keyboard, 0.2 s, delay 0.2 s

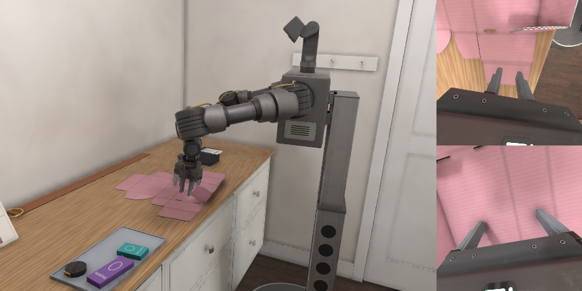R -129 690 1642, -10 94 -33, -96 0 28, 109. L -111 614 1389, -11 99 10, 86 15 -48, 30. Base. Camera 708, 1 28 96, 100 -4 0

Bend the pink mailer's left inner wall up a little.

L> a32 f12 s19 k3 e4
